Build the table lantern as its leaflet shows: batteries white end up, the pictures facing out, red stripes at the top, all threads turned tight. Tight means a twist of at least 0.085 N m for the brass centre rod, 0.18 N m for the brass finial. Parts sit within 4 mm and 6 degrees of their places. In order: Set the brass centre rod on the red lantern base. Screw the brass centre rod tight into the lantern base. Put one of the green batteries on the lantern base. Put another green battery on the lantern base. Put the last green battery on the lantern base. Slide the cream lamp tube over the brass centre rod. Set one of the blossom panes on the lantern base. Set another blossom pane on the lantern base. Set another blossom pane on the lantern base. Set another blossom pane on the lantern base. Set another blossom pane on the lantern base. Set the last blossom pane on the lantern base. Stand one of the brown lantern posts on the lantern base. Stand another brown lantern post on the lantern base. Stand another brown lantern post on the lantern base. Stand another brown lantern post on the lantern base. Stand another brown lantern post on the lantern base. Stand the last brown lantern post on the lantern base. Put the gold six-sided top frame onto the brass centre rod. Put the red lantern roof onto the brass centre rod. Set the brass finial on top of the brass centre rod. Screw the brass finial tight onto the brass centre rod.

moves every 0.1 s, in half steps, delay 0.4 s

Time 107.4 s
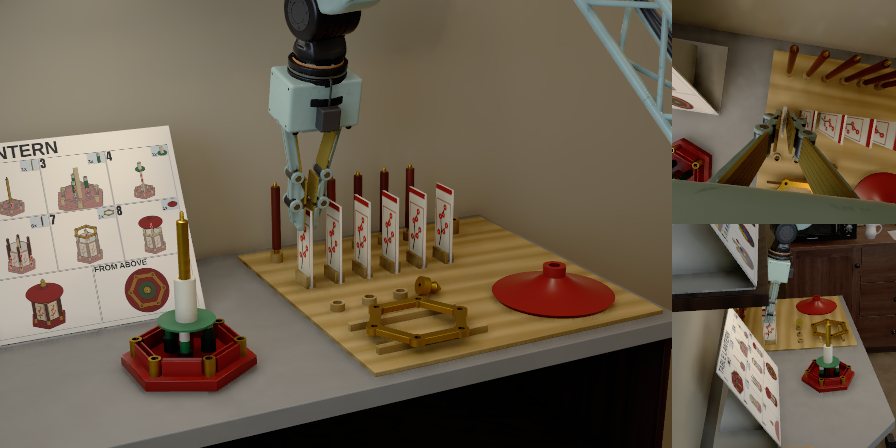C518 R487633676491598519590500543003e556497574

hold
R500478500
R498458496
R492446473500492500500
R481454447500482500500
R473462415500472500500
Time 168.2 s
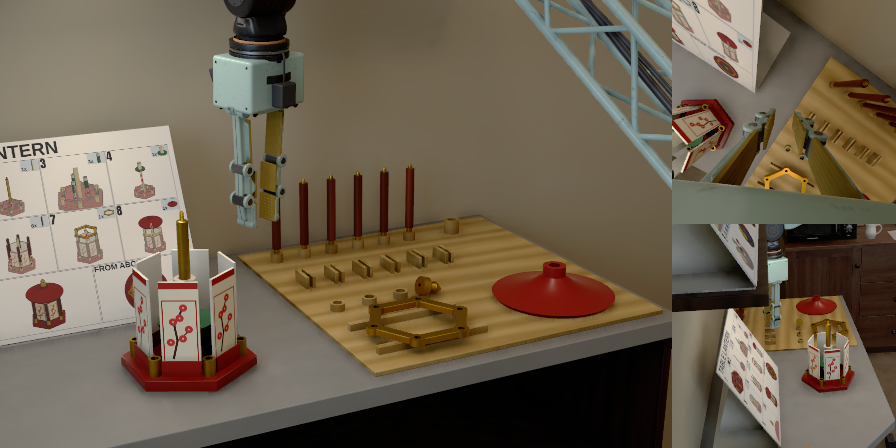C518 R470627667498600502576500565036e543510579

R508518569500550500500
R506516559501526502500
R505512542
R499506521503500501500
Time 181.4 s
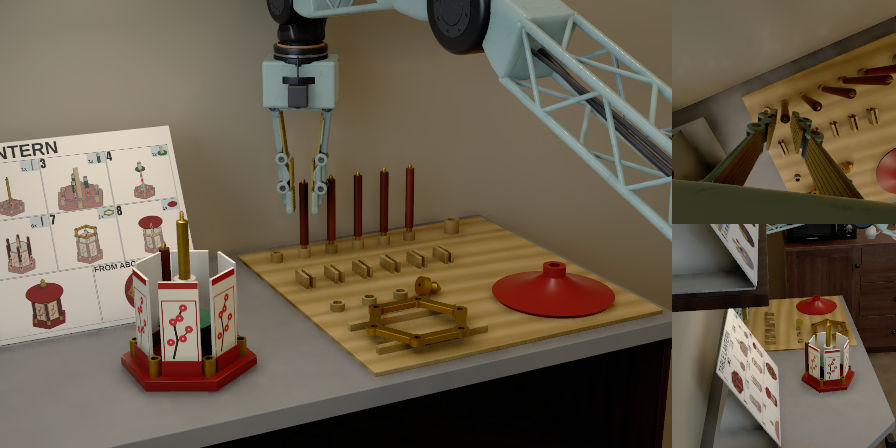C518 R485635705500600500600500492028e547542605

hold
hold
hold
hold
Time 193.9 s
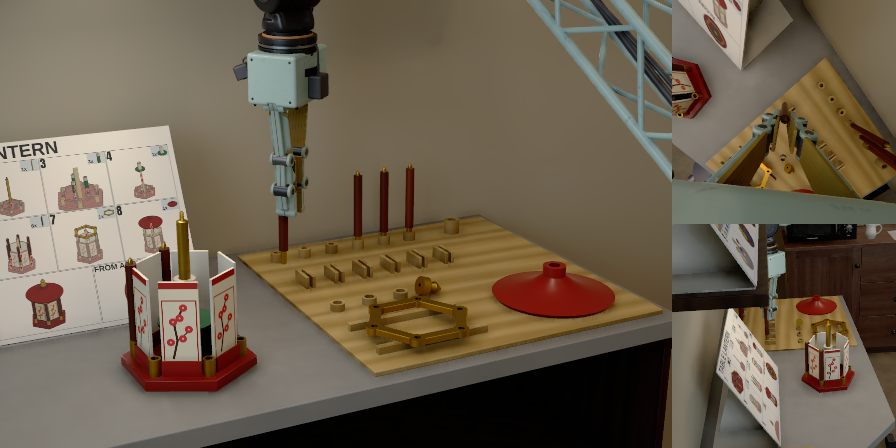C518 R479625668500600502525498597014e548503576

R455490402497412499500
R455494402497414499500
R458502411496432500500
R462512421496454500500
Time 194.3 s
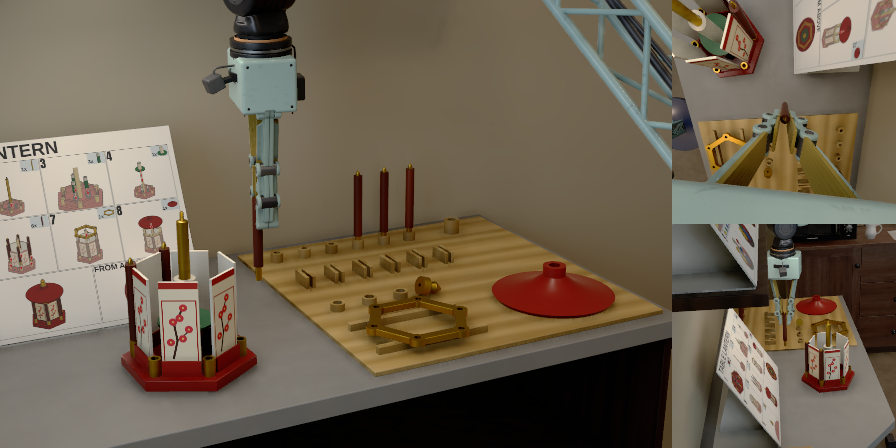C518 R470624648500600501460499592014e545496564

R472516445496476502500
R482512467498490501500
R491506486
hold
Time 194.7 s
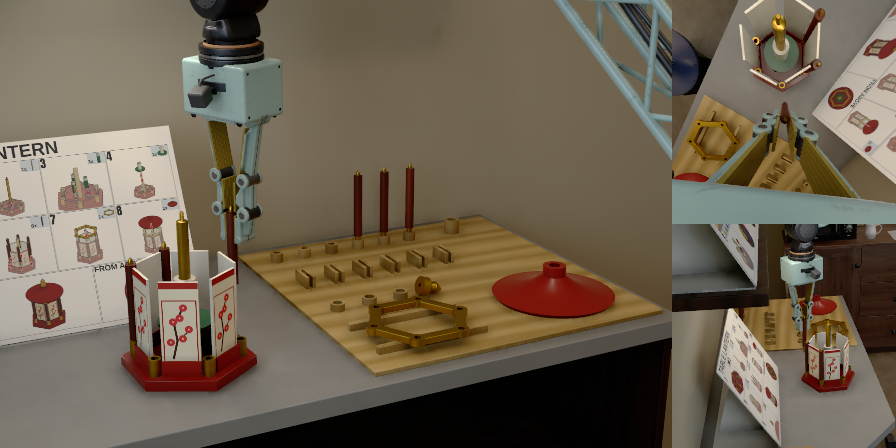C518 R462623628500600501418499557014e541491553

R501500502498500501500
hold
hold
hold
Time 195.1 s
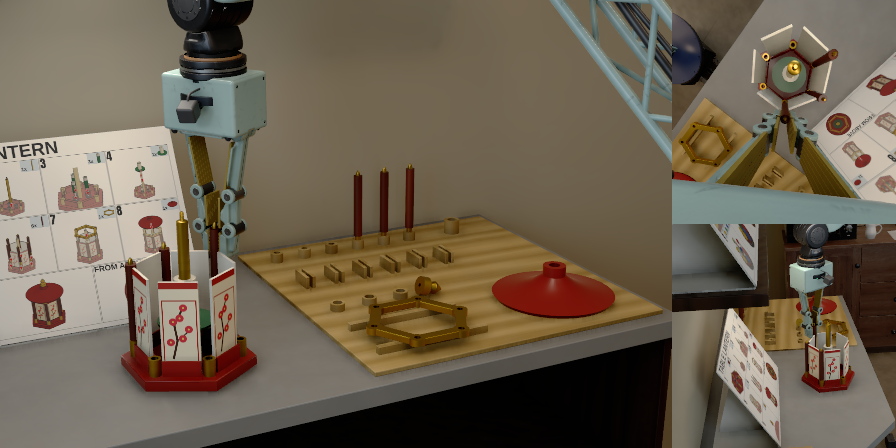C518 R458626621500600501414500551014e539491552

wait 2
R502500499
R502504499
R503508501
R501512502
R500512500
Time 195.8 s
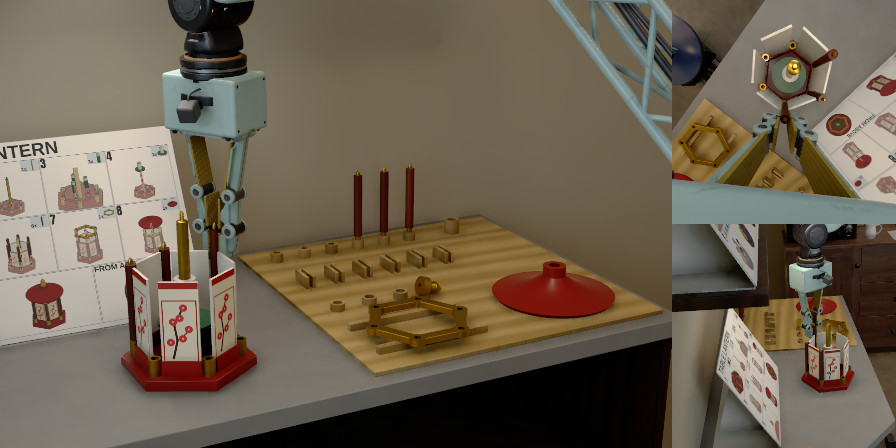C518 R458626622500600500414500551014e539491552

R499512498
R500512500
R500510500
R500510500
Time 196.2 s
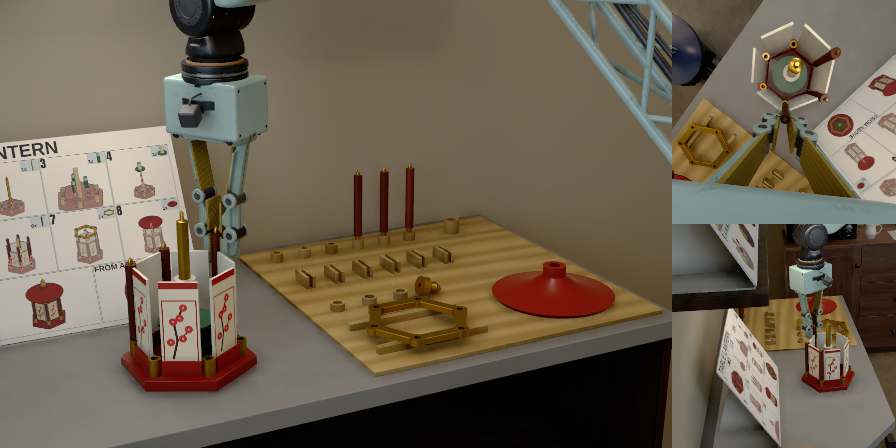C518 R459628622500600500414500551014e539492552

R500512500
R500512500
R500512500
R500510500
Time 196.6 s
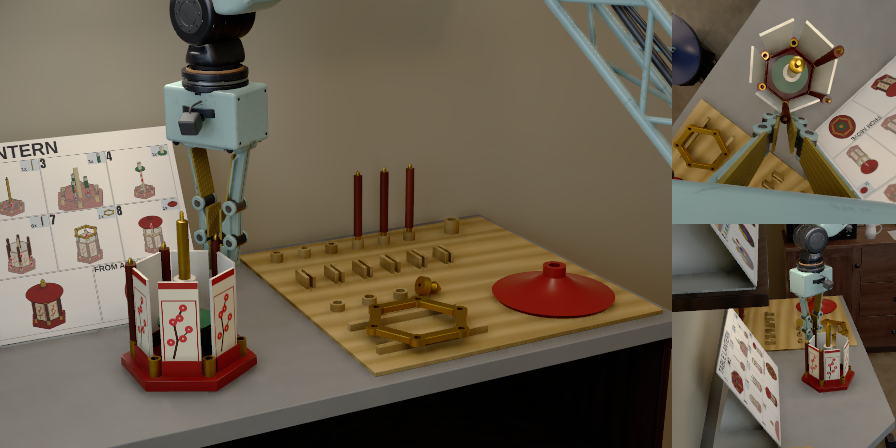C518 R459630622500600500414500551014e539492553

R500508500
R500504500
hold
hold
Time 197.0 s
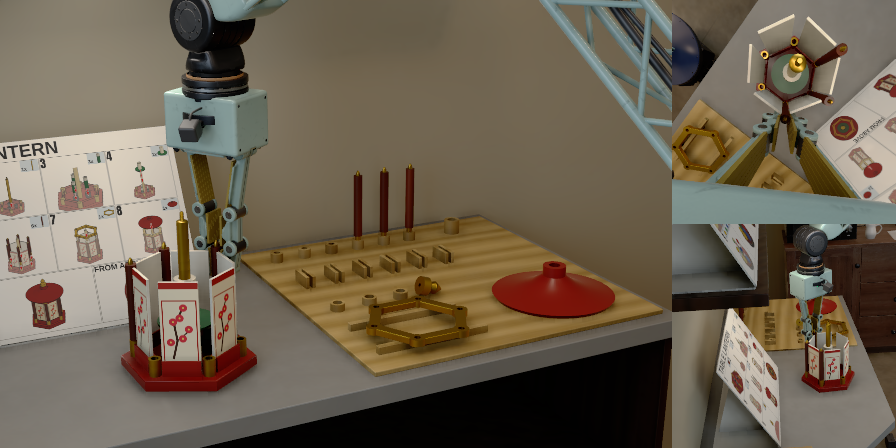C518 R459632622500600500414500551014e538493553

hold
R500502500500500500522
hold
hold
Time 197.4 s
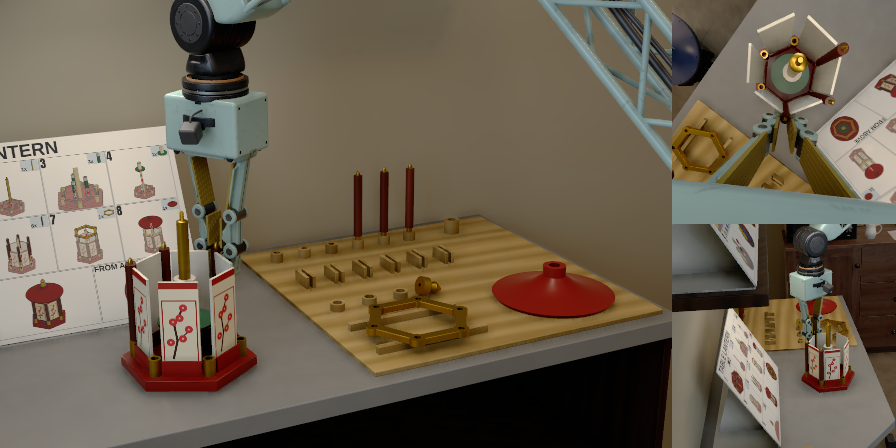C518 R459633622500600500414500551014e538493553

hold
hold
hold
R503500507
R513496523
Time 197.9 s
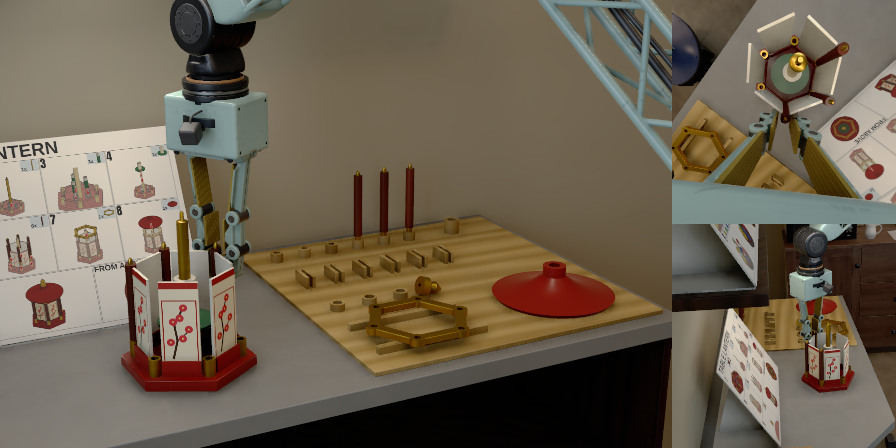C518 R459633622500600500414500551036e538494553

R527494543500510500500
R538492562500534500500
R546496573500558500500
R551498580500578500500
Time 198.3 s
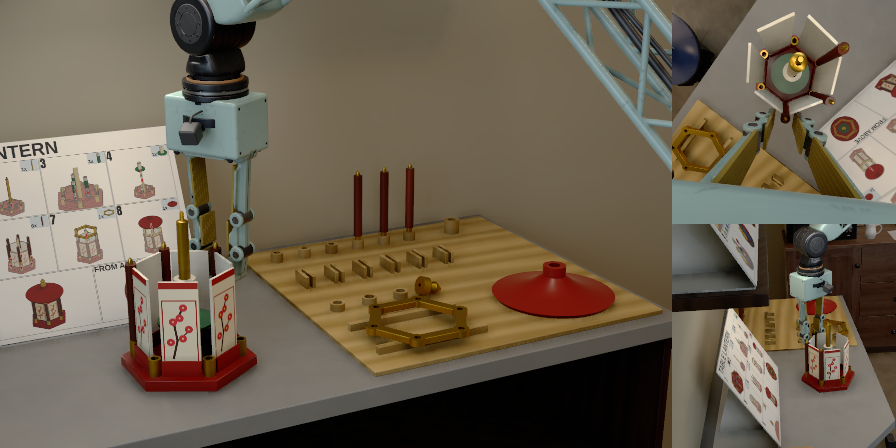C518 R459633623500600500414500551036e538494554

R552498582501586502500
R553496583503590501500
R555498583502590499500
R554500581502590499500
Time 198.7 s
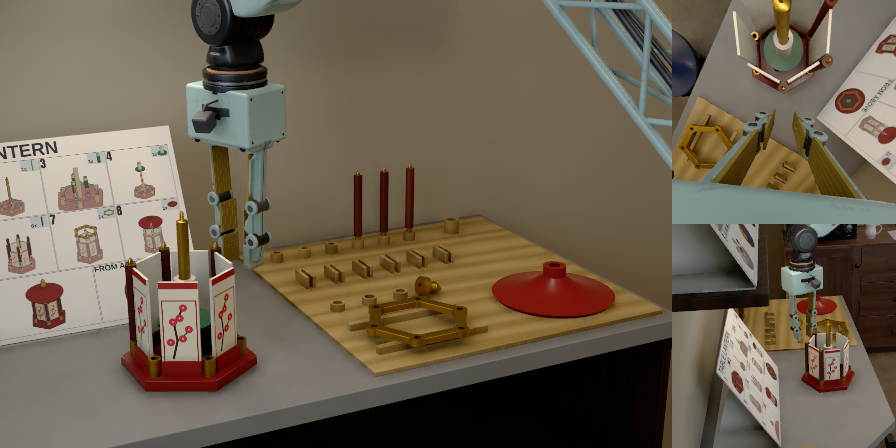C518 R466632634500600500427500569036e541495560

R554502581502588499500
R552498582502590499500
R553500583502590499500
R555500583502590499500
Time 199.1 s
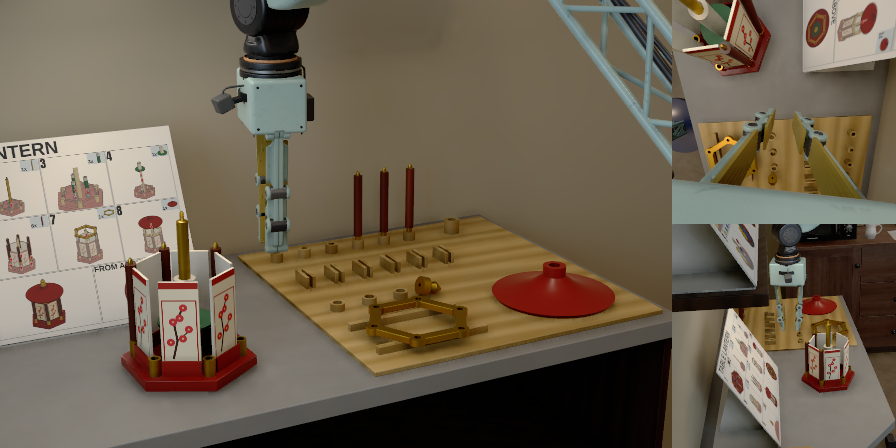C518 R478631653499600499491501600036e548499572

R554500581502588499500
R552498582502590499500
R553502583502590499500
R553500588502588499500
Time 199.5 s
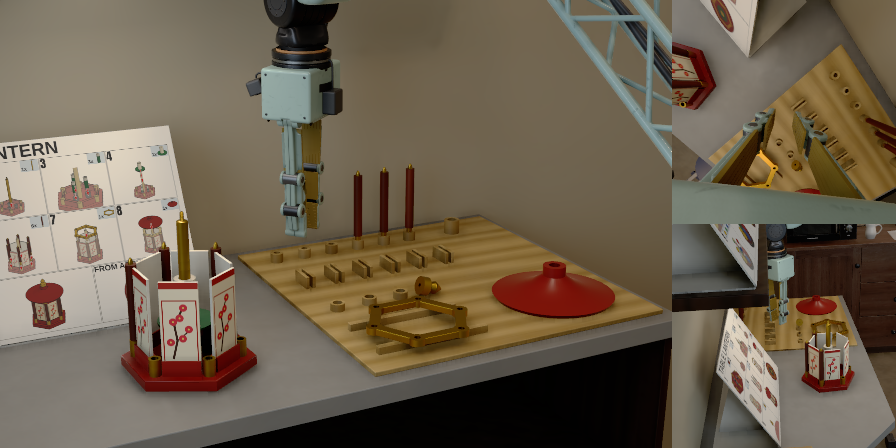C518 R489631670499600499554501584036e554505582

R549504590502582499500
R541508587502564499500
R530512577504542498500
R515512555504520498500
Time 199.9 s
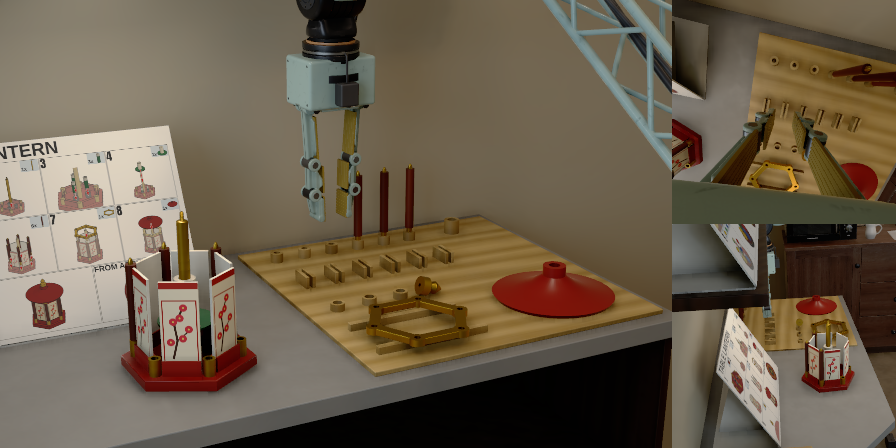C518 R499631685499600499591501542036e557510589

R505508533504508500500
hold
hold
R497500499502498499500
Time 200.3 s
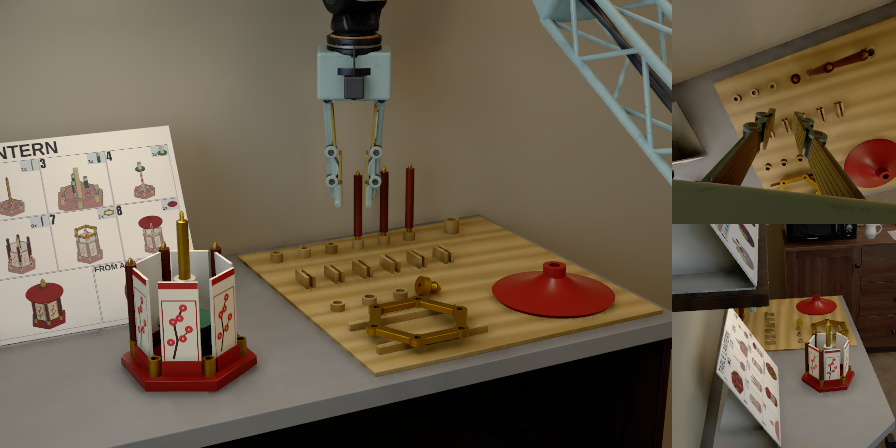C518 R508632704500600499600500493036e561525603

R500500500
hold
hold
hold
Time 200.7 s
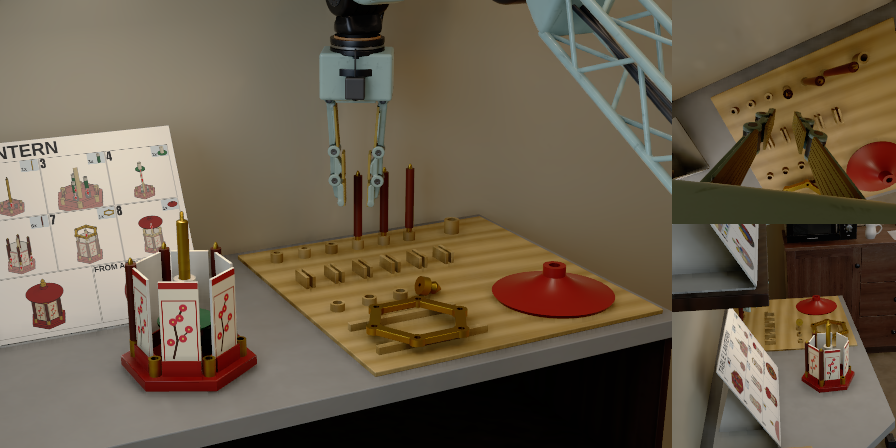C518 R508633707500600500600500491036e561526603

R500504509500500500492
R500506518
R502512532
R504512540
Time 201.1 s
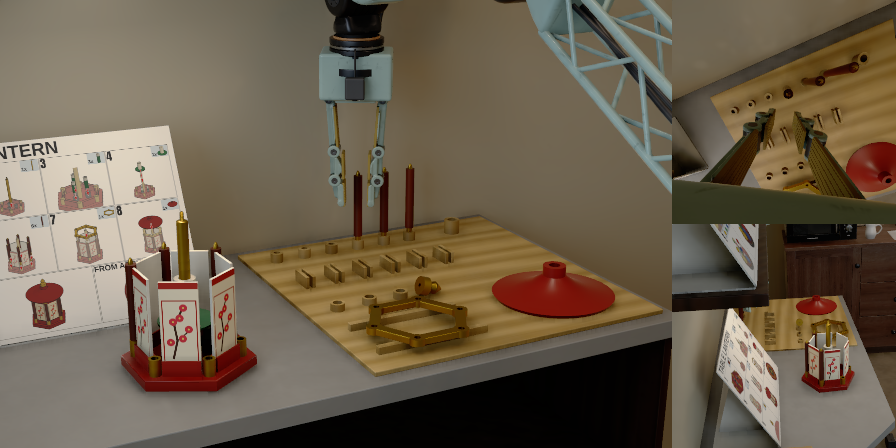C518 R508633707500600500600500492036e561526603

R505512538
R504510527
R502502514
R501500506
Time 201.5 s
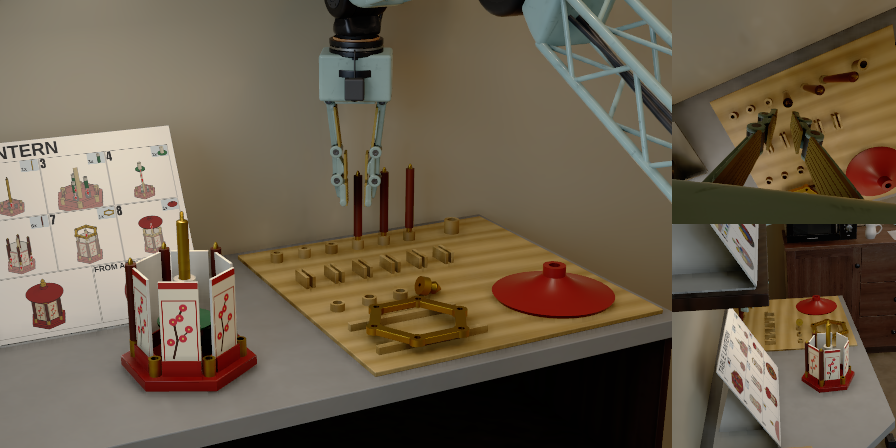C518 R509634713500600500600500492028e560533608

hold
hold
R500500500500500500472
hold
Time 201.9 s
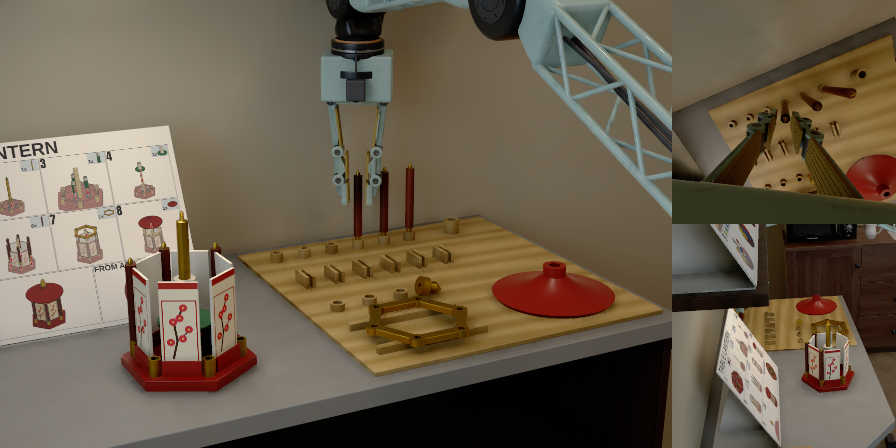C518 R509635716500600500600500492028e560538611

hold
hold
hold
hold
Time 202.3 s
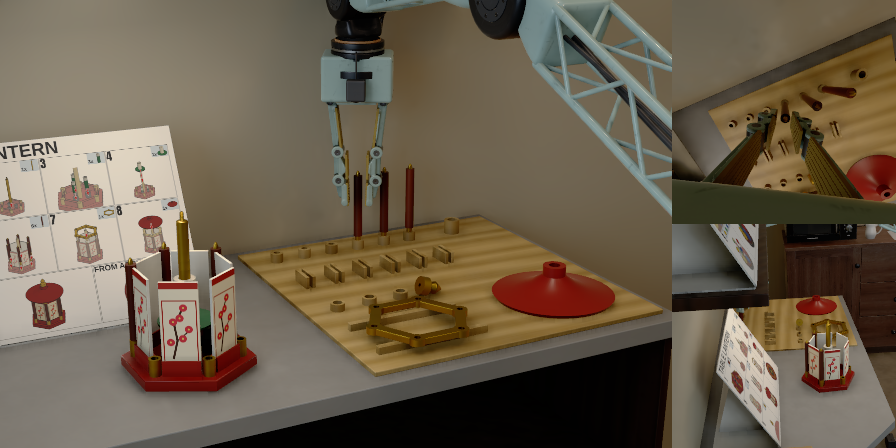C518 R509635716500600500600500492025e560538610

hold
hold
R500482500
R500466496
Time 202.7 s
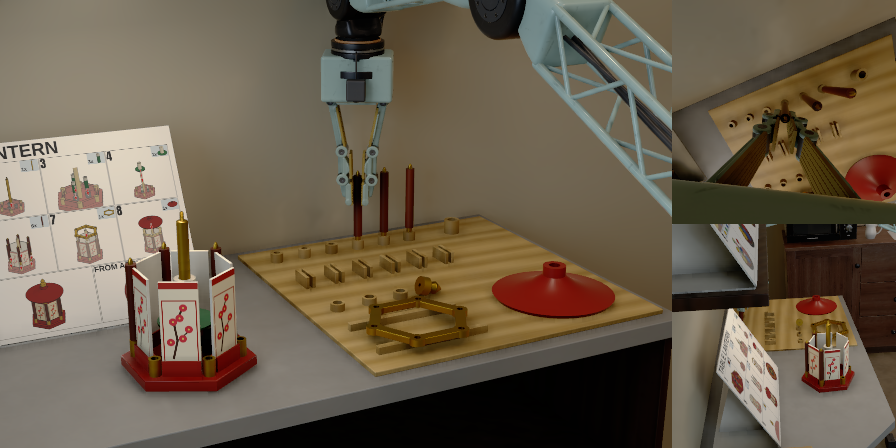C518 R509635716500600500600500492014e560538610

R504460467500502500500
R508470437500504500500
R511476411500506500500
R511480397500508500500
R513484388497508499500
R513482379496508497500
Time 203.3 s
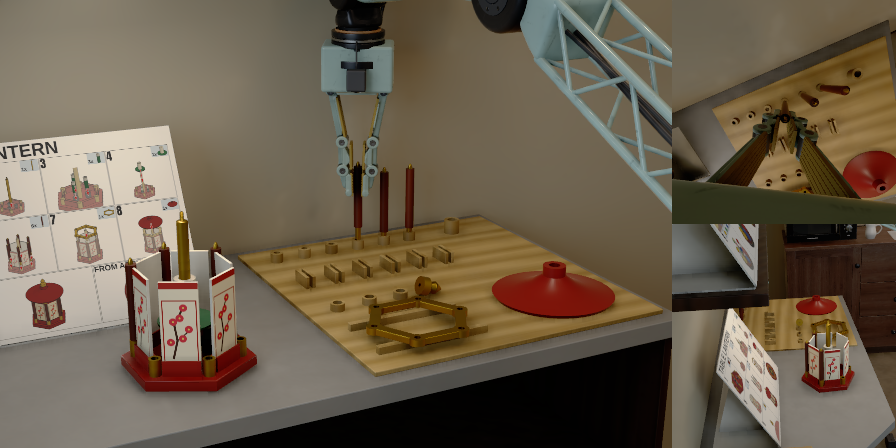C518 R510630712500600500600500491014e562528605

R511482373495508498500
R506482369495508498500
R496484371495508498500
R486486372495510498500
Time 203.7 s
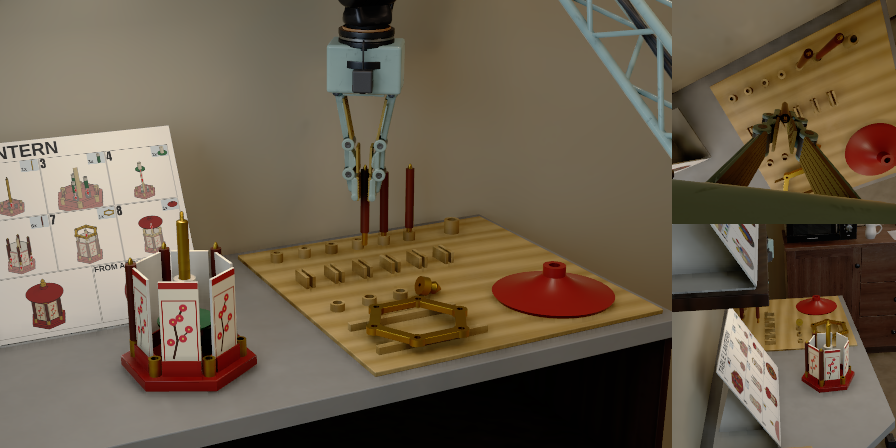C518 R512627691499600502599501486014e566503587

R473488373493510499500
R460490375493510499500
R448492381495510498500
R434494385495510498500
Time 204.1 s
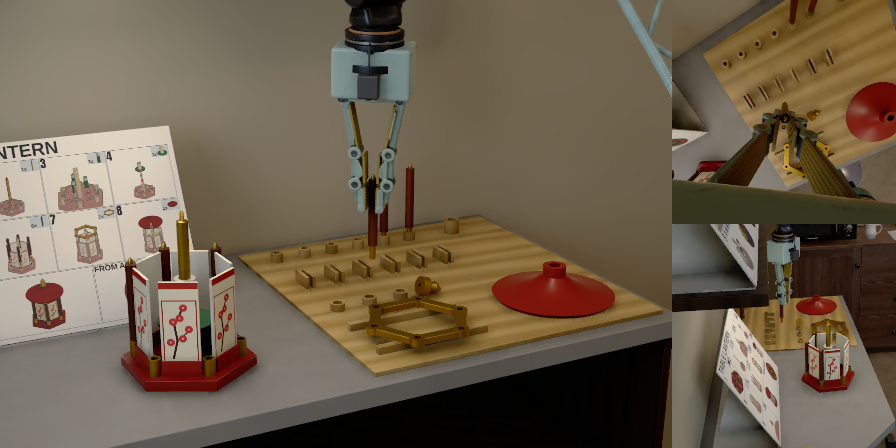C518 R513624664499600503598501479014e568485568

R426494391496510500500
R422496396494510501500
R418496397494510501500
R416496398496510502500
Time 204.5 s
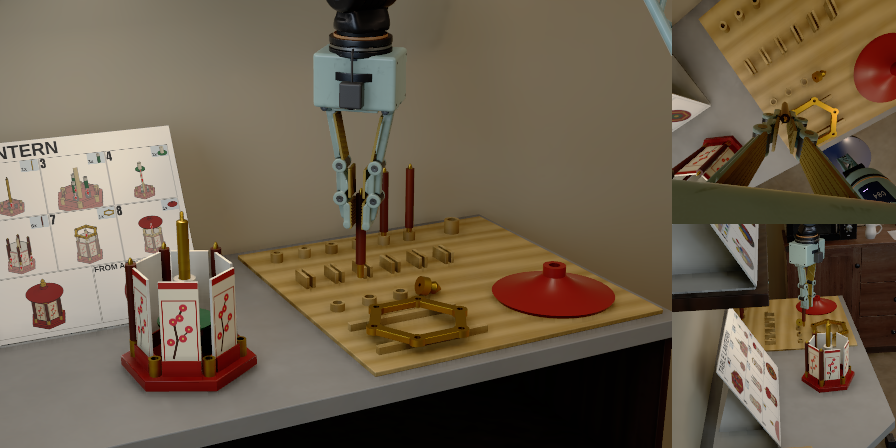C518 R505622638500600503596501472014e566477553

R415496396496510502500
R415496396496512502500
R414498399496512502500
R413498400496510502500
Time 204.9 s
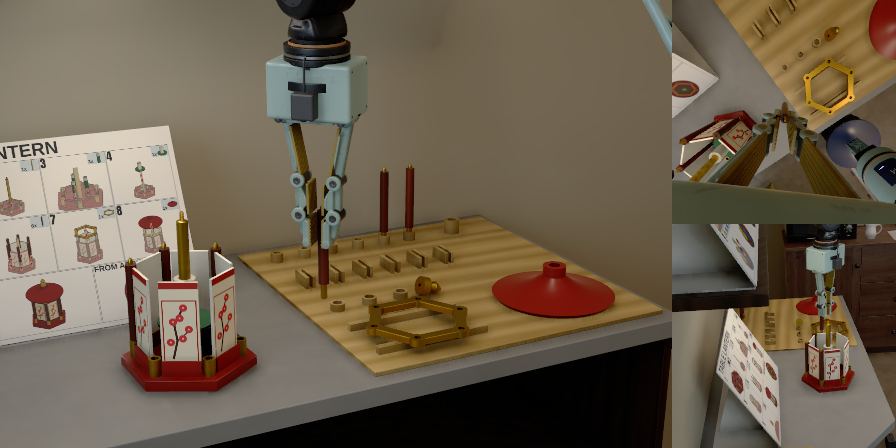C518 R489621616501600502594500465014e559475542

R409498402496510502500
R402500409496510502500
R393504429497508504500
R383508458497506504500
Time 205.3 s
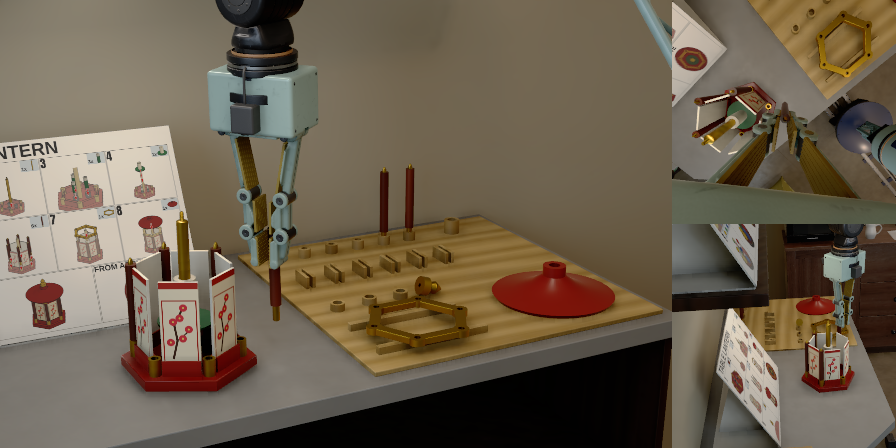C518 R475620597501600502591500458014e553474534

R387512494497506504500
R408524530
R444528549
R478524546
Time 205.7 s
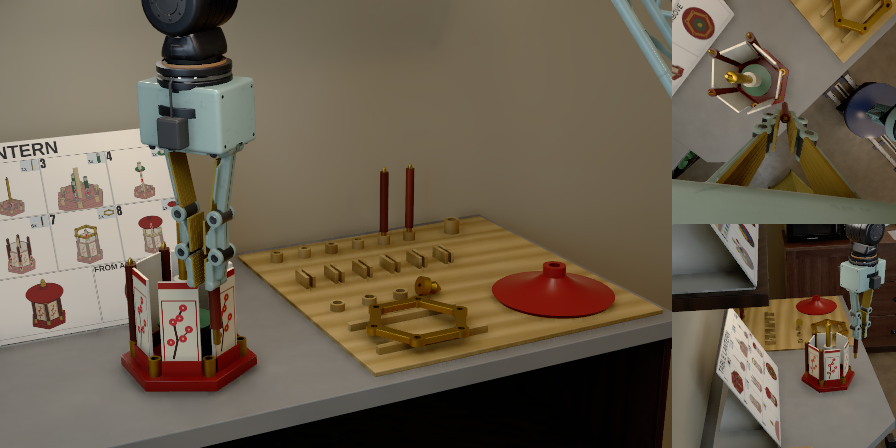C518 R452620577501600502587500451014e539479525

R498514532
hold
hold
hold
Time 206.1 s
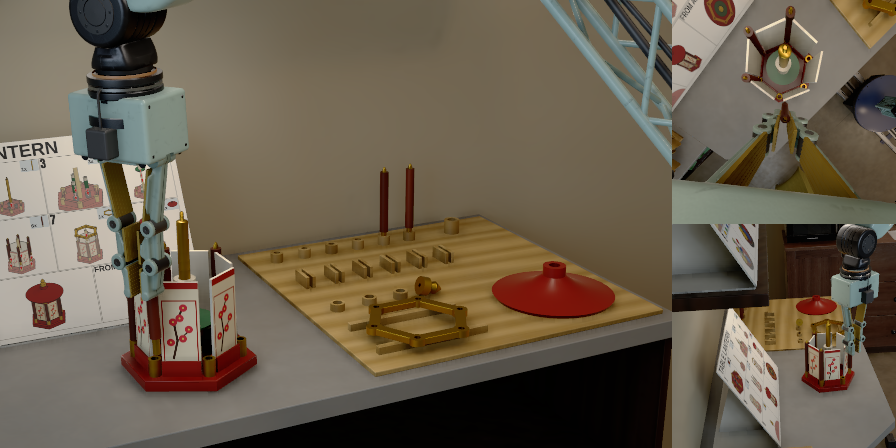C518 R437625582502600500586498449014e528489532

hold
hold
hold
hold
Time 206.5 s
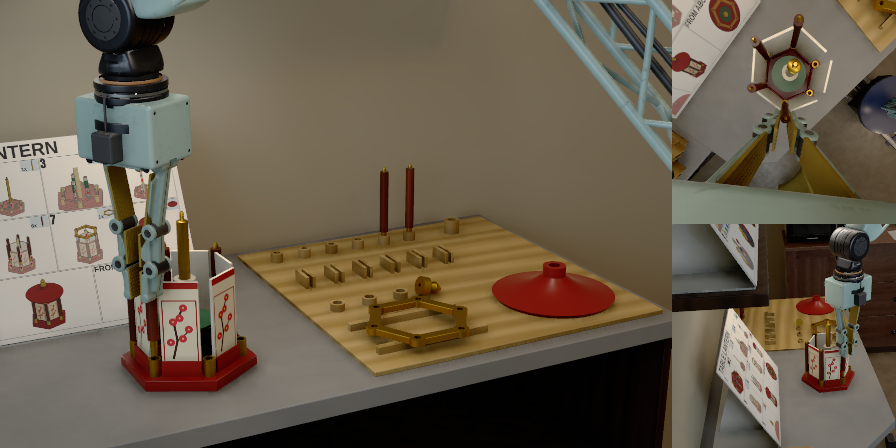C518 R437626585500600501586501449014e529489532

hold
R500502500
R500504500
R500508500
R500510500
R500512500
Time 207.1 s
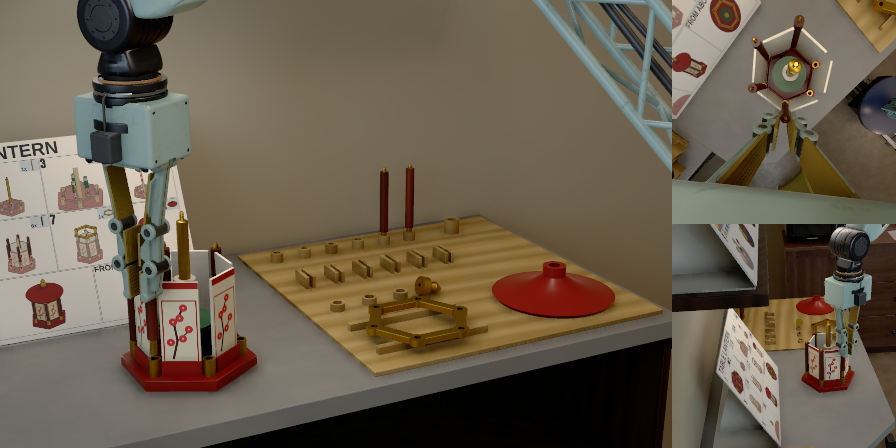C518 R437626585500600501586500449014e529489533

R500512500
R500512500
R500512500
R500512500
